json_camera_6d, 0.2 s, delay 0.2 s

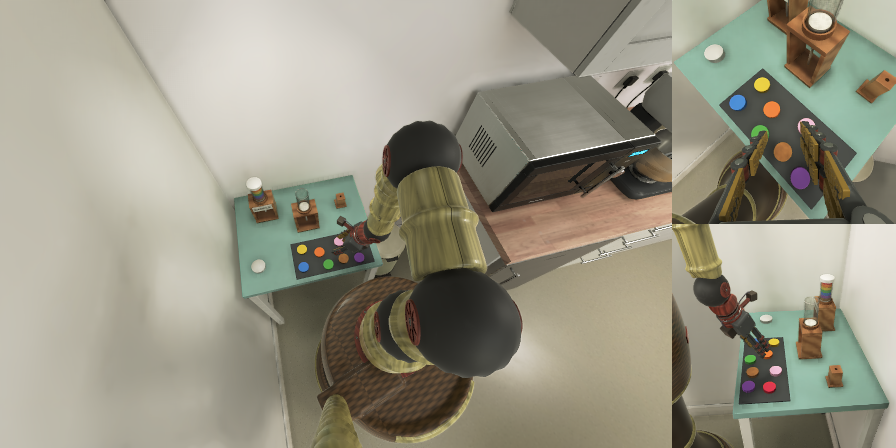R 14 80 1058, -39 24 89, 49 -77 42, 53. Camera 1086, 0 -48 -88
{"arm": {"position": [0.014, 0.080, 1.058], "rotation": [-0.783, -0.595, -0.181, 0.486, -0.767, 0.418], "gripper": 0.053}}

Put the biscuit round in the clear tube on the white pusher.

{"arm": {"position": [0.031, 0.118, 1.091], "rotation": [-0.785, -0.597, -0.167, 0.492, -0.764, 0.418], "gripper": 0.053}}
